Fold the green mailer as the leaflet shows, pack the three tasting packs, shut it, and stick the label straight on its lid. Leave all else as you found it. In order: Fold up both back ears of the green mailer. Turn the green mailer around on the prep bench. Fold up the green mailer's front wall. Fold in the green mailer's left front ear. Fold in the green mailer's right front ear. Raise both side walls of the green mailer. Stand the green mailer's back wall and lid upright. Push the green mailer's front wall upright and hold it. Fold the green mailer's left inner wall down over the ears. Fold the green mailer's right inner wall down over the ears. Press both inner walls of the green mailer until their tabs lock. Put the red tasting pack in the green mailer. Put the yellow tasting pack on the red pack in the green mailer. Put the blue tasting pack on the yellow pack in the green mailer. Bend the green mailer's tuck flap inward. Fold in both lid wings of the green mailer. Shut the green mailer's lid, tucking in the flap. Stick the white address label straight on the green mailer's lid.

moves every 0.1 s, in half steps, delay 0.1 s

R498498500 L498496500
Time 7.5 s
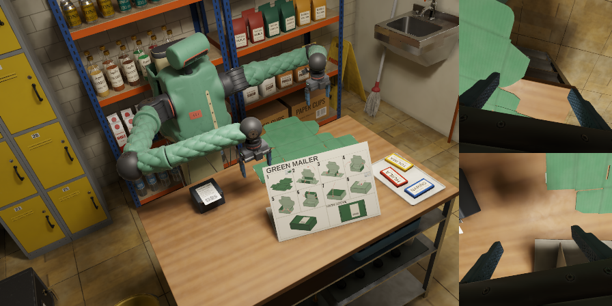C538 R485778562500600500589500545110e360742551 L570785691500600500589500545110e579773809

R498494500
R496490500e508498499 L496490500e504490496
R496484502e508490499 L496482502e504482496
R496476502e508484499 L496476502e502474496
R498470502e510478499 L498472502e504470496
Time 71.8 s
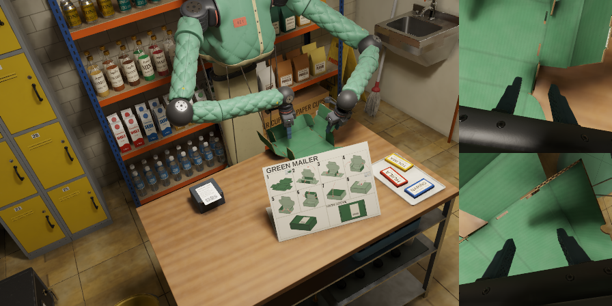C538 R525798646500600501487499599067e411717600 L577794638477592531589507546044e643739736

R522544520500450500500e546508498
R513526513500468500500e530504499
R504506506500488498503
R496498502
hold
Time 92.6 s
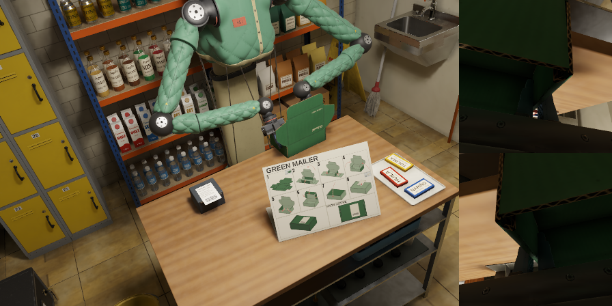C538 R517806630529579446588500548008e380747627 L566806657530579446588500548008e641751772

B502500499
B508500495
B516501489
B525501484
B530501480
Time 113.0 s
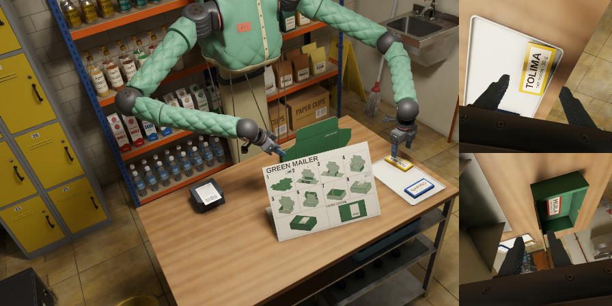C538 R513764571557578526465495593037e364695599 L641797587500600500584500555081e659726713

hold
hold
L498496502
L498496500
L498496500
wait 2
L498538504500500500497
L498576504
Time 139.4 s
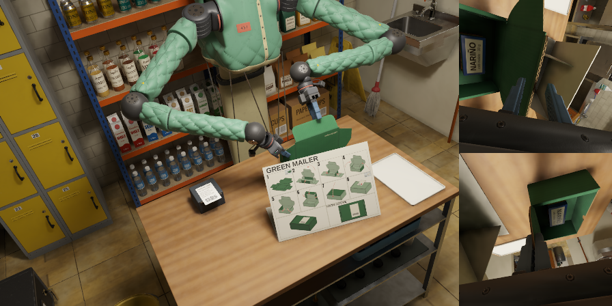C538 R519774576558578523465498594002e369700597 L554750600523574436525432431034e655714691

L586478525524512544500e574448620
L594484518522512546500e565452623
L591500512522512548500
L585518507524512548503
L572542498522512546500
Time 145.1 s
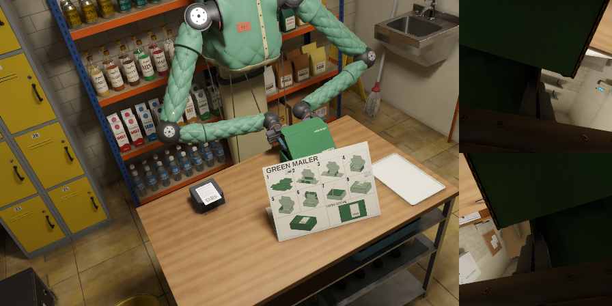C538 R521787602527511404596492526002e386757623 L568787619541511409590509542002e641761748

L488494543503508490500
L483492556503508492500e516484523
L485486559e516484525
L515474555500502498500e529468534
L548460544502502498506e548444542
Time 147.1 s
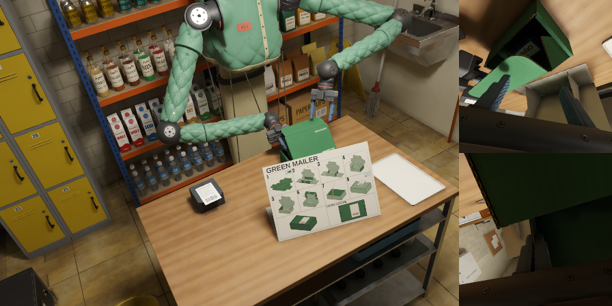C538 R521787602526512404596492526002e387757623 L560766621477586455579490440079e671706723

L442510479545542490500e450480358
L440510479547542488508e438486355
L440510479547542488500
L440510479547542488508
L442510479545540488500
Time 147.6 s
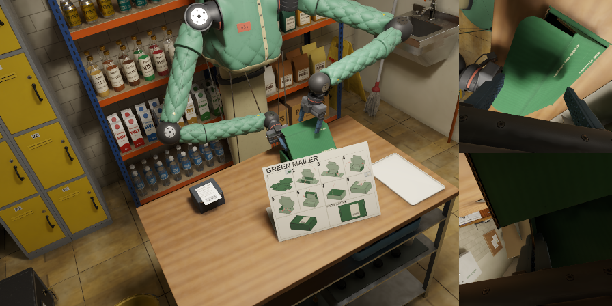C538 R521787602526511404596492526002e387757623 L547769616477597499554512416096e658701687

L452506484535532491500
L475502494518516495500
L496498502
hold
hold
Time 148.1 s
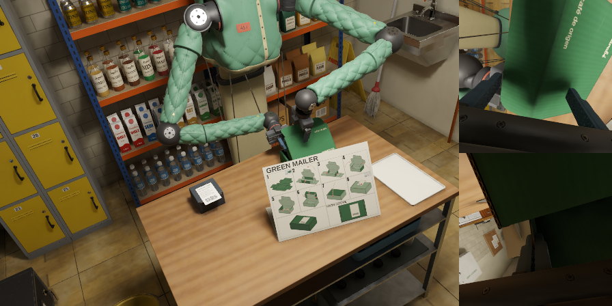C538 R520787601526511404596492526002e387757623 L536771612489594532532534412104e643701668

hold
hold
L500502500
hold
L502500502
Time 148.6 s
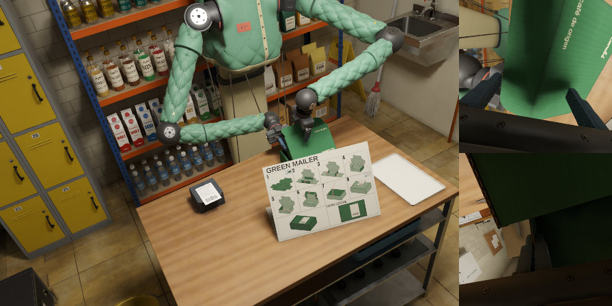C538 R520787601526511404596492526002e387757623 L536771612489594532533534412104e643701668

hold
hold
L499506508498502500489
R500498502500498500520 L499516512498502500484
R498498504498496502500 L499518512498502500500
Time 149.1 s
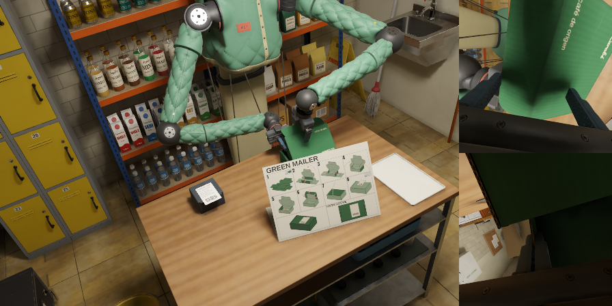C538 R520787601526511404596492526002e387757623 L536772612489594531532533411104e643702668

R495498508497494506516 L499512508
R490494523495492508500
R483492540497492508500e484490499
R478492554499492506500e482494504
R470492555498494504500e479496508
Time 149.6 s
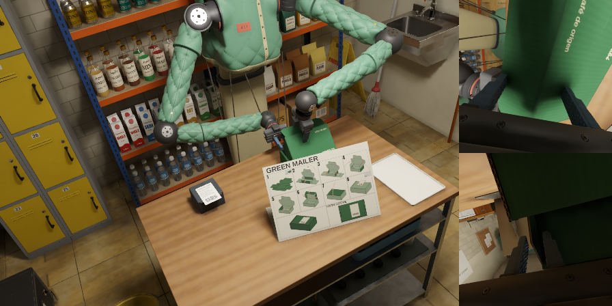C538 R518786606531511406595498531024e383755623 L536775613489595531531532411088e644703669

R447488533498498502500e453482510
R424488498502500502503e428458504
R429492470516500505500e425442494
R452498454533498507506e440436483
R477500444547496510500e457430471
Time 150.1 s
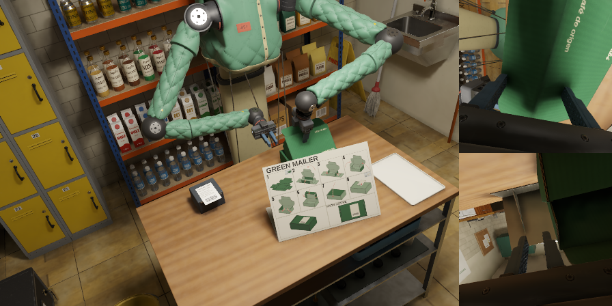C538 R506785611533513407594500533024e369748625 L536775613489595531531532411088e644703669

R493502442555496511504e473430462
R501502444559496511500e484430457
R501504444559496513504e490432457
R501506446557496513500e498432456
R503506446559494511500
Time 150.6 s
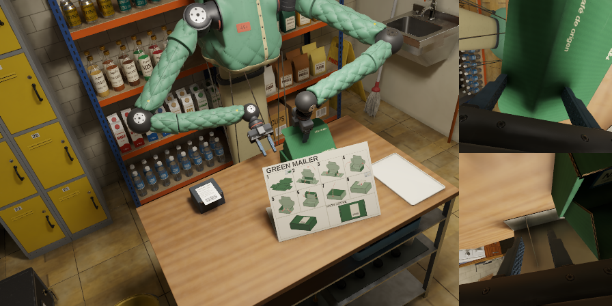C538 R501786594532560427593492535038e361730616 L536775613489595531531533411088e644703669

R514510447557492505500
R528514447556490497504
R550524450551486484500
R568530452546482470500
R579534461545482462500e542504474
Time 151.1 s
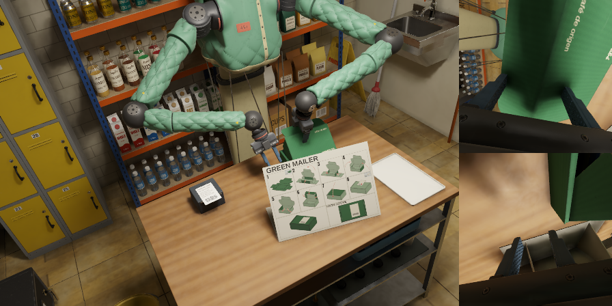C538 R505789581535586463591478535042e363718608 L536775613489595531531533411088e644703669

R582534475545482462504e552524480
R584532499543484462500e559544489
R586534521541484462500e564560497
R591534532541484462500e575582508
R588534539541482464500
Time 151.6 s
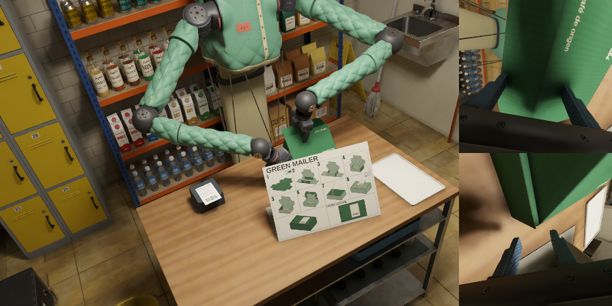C538 R528799574567574508569434529046e374724604 L536775613489595531531533411088e644703669

R555520535528488476500
R517508531 L500500502498500500497
R496498520502500498500 L498506504488500495500
R495498514 L499514506475500490494
L501520506467500489500e506496505
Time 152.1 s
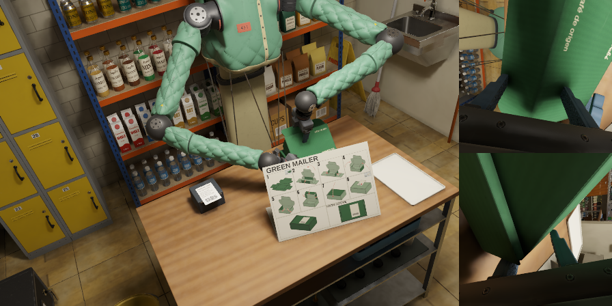C538 R540804581577558527554418520046e382738608 L536776613489595529532531410085e644703669

L502520504465500489495
R502498504500500500503 L502518502465500487500
L502518502465500487494
L502516500463500487500
L502514500463500487493
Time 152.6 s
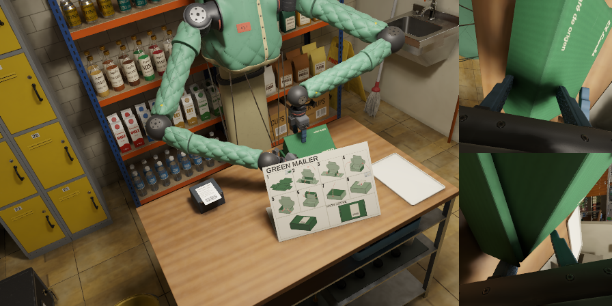C538 R539804582577557528554418520046e382738609 L536781614500600501533501406070e646703671

L502514498463500487500
L504514496463500487492
L503512494461500485500e492516499
L503512494463500485500
L504508496475500490500
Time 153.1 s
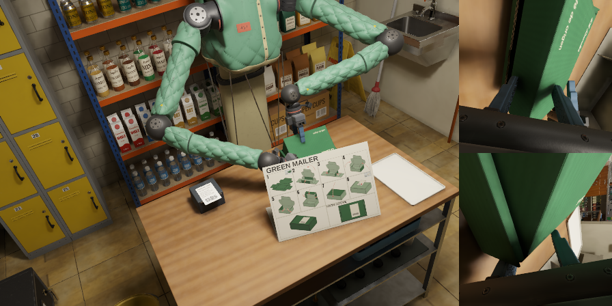C538 R539804582577557528554418519049e382738609 L536785612512593465531463412056e645706672

hold
hold
L501512506496502498500
L499522510494502499504
L499524512502502500500
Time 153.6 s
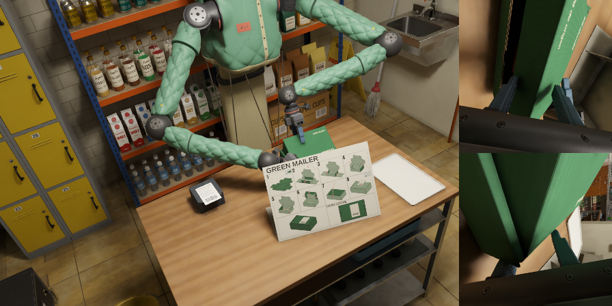C538 R539804582577557528554418519049e382738609 L536786612515588455529452417056e645709673

L499518510510500503500
L499518510519500506500
L497520512523500508496
L497518512527500510500
L497514512531500511496e499490494
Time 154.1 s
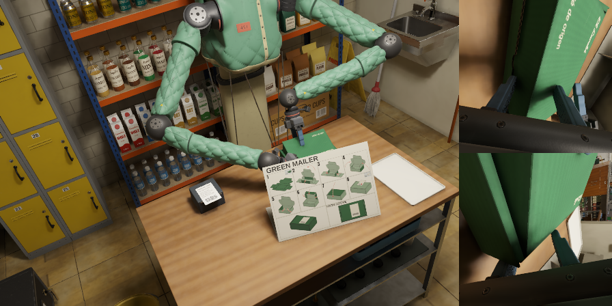C538 R539804582577557528554418519049e382738609 L535792615512592462529460413060e644710673

L497508512531500511500
L497506512531500511504
L499512512533500511500
L499514510533500511505
L499514508533500511500
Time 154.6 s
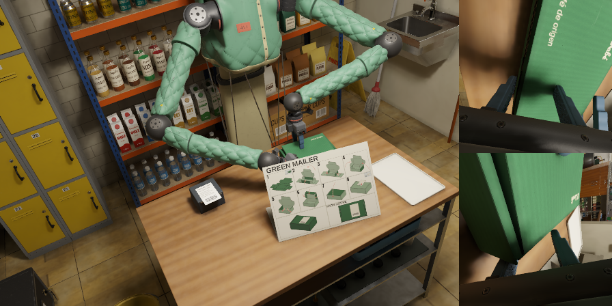C538 R539804582577557528554418519049e382738609 L535795617503599489531488406060e644709672

L499510506529500512500
L500504504519500506500
hold
L500504504
hold
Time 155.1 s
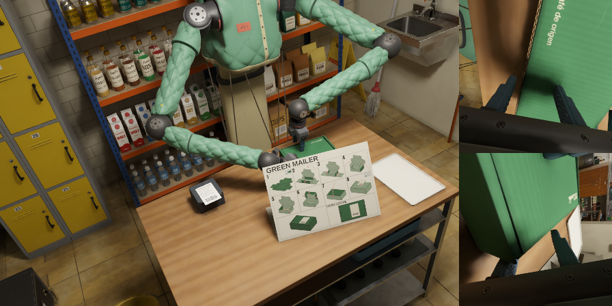C538 R539804582577557528554418519049e382738609 L534797618497600509531509405061e643710672

R500490500 L500500502
R494452495 L506476499502494500500
R485414491500500504497e484452475 L512452495500486500497
R465410493502504524500e482416455 L515452489500476500500
R450424498504510546500e491396445 L519468488500468498495e508488503
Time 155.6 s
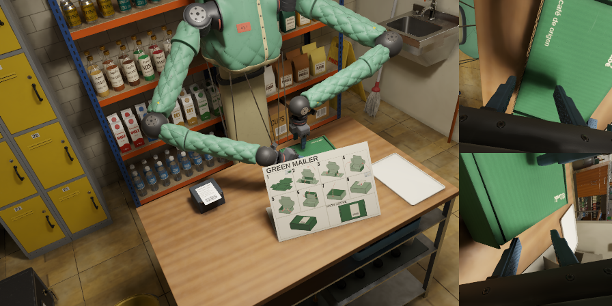C538 R538796581577558527555418519048e379733607 L535793617497600509536509407061e644708672

R438440499505512560500e502400448 L523482486500464498500e506494505
R430444500505512564500e512408453 L525486482498462498500
R425454496507514564500 L525490482498462498500
R421464489509516561497 L523488482498462498496
R408474476511526555500 L523488482498462496500
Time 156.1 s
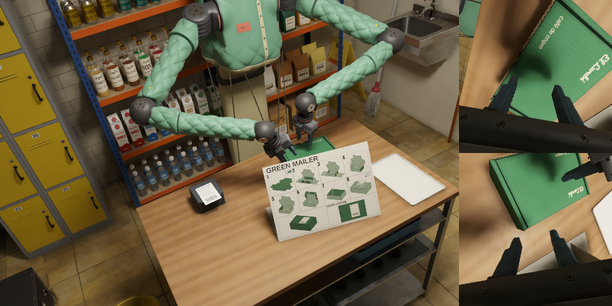C538 R519779579540588524590458506046e376707595 L541787612496600506566508425052e647706675

R396484463512536549496e487458493 L523488482500464496497
R388494455512542545500e484464497 L523486482500464498500
R389498449511542541500e484470499 L523486482498462498500
R391502449511542541500e488480501 L525488482498462498500
R395502449511540541500e496484498 L525488482498464498496
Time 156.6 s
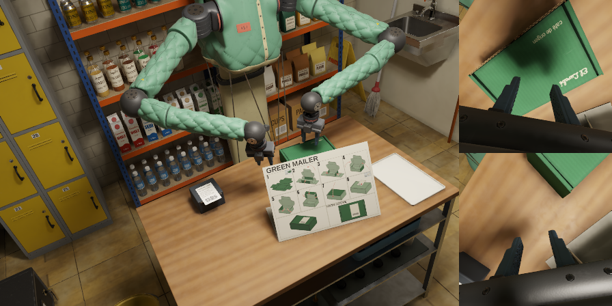C538 R492777568510596527596498471042e370695595 L547785606497600504588505452049e649706677

R397504450511540539500e502486496 L525488482498464498500
R397504450511540539497e504490496 L523490484500464498500
R395506449511540539500e506494496 L523486482500462496500
R397508450511538537500e508498495 L523486482498462496495
R397508446509538537500e515500491 L525488482498462498500
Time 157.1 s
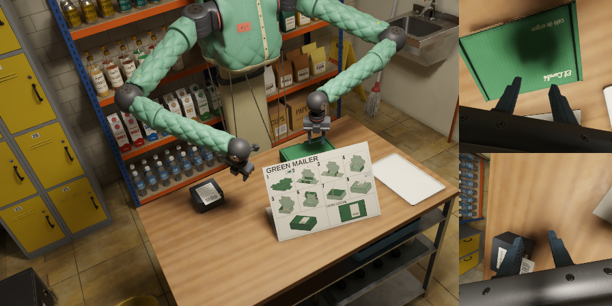C538 R464779554489592538574533441039e366690596 L553782601498600502599502485040e651706679

R399506446509536537500e521502488 L525488484498464498500
R401508448509536537500e527506486 L525488484498464498500
R410508451509534533500e529508486 L523488482498462498496
R443506471506520522500 L523488482500462498500
R481500492 L521488484500466498500
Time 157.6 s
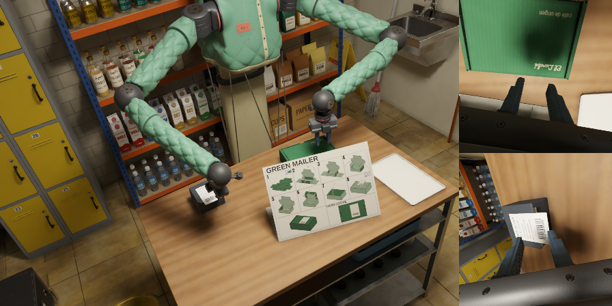C538 R438781540476582552538557427039e366689595 L559779595499600500598501519036e652706681

L515490491498478498500
hold
hold
hold
hold
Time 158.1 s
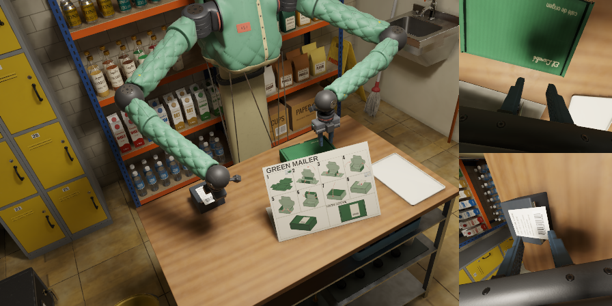C538 R438781540475582552537558427039e367689595 L562778593500600500595500532036e652707681

hold
R502498502
hold
hold
hold
R497516510
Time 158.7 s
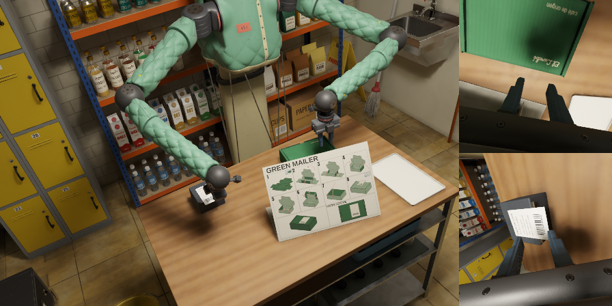C538 R438782540475582552537558427039e367689595 L562778593500600500595500531036e652707681

R491536517
R488548521
R490544521
R490540523498500500500
R490536525
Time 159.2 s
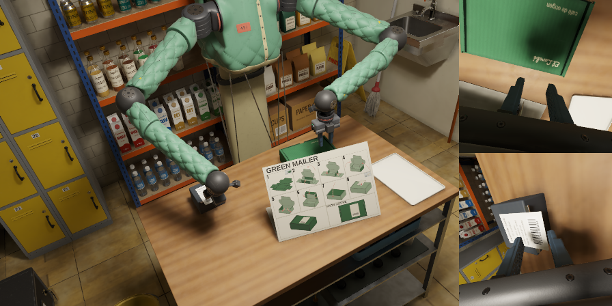C538 R435792543475582552537558427039e366693596 L561778593500600500595500531036e652707681

R492526521
R495516516
R497494512
R499474508500500500461e507490493
R500470500
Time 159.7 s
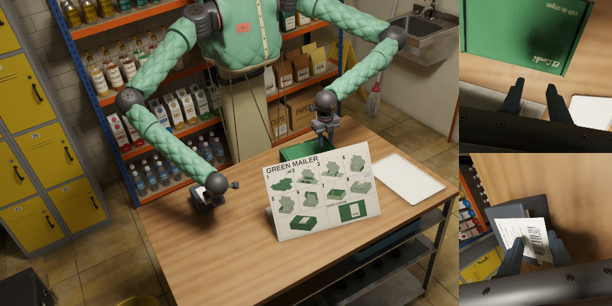C538 R434797547475582551537557427039e364696598 L562778593500600500595500531036e652707681

R503478494
hold
R500494504
R497488510
R497480508
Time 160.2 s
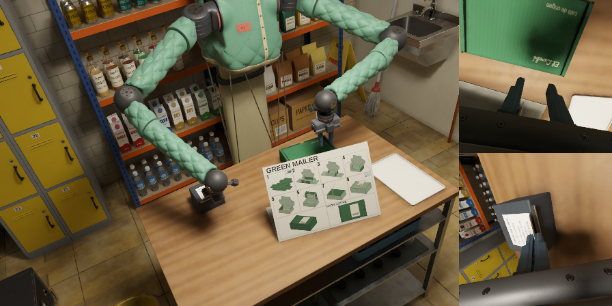C538 R434792547474581552536558427000e364693598 L562778593500600499595500531036e652707681

R497460510
R495440514498496500500
R496416518496480498500
R502398520492460495500e486460501
R522408526487444487500e488460501
